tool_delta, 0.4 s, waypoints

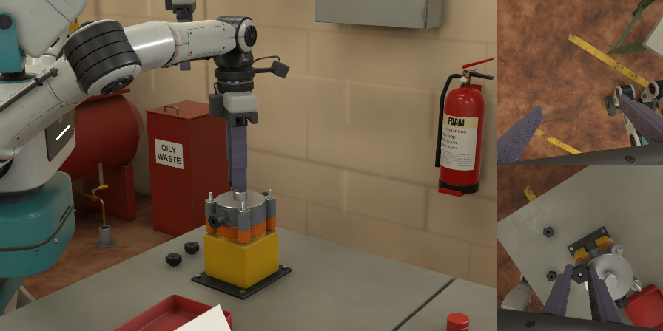R -27 409 1218, 0 100 0, 23 0 -97, 26. L -153 276 1742, 0 100 0, 1 0 -100, 128. Camera 572, 0 30 95, 100 2 0

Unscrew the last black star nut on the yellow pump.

R501499500500500395475 L500500500
